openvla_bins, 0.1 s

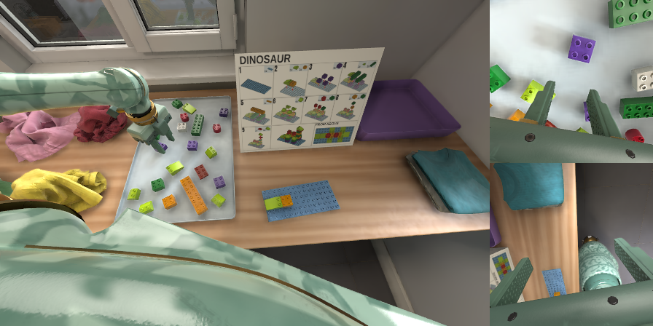R 558 10 167, 0 48 87, 24 85 -47, 110. L -261 -63 539, 1 49 87, 36 -81 45, 44. Base. Camera 507, 0 -49 -87

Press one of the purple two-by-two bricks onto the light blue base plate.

128 128 128 128 128 128 255 117 125 133 128 130 131 101 128 128 128
